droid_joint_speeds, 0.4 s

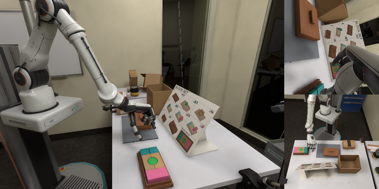R joints -5 32 124 -42 -34 -8, 637 126 858, 47 -16 -87, 38 93 3, 61, tips 21 10 177, 21 123 178, 9 62 106, -14 57 94, -31 55 85. Torso joints 578. Camera 836 -483 1295, -32 89 -34, 94 33 -4

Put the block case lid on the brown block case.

[-0.27, -0.09, 0.05, -0.53, -0.14, 0.28, 0.55, 0.000, 0.000, 0.000, 0.000, 0.000, 0.000, 0.000, 0.000, 0.000, 0.000, 0.000, 0.000, 0.000, 0.000, 0.000, 0.000]
